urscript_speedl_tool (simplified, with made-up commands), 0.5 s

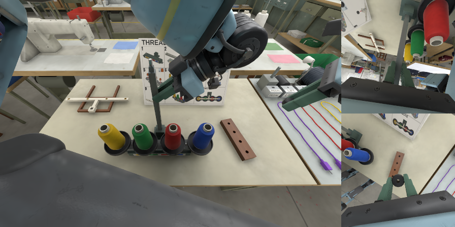R 315 217 200, -18 97 18, 70 0 71, 29. L -35 223 232, -77 64 -1, 1 0 -100, 16. Base. Head 17 53. Camera 1220, 0 80 60, 100 0 0

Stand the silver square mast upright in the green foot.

right: speedl(in_tool([0.000, 0.000, 0.000, 0.00, 0.00, 0.00]), a=5)
right: rq_move(222)
left: speedl(in_tool([0.047, 0.000, 0.041, 0.00, 0.00, 0.02]), a=5)
left: rq_move(255)
set_base([0.000, 0.000, 0.000])
set_head([0.00, 0.00])
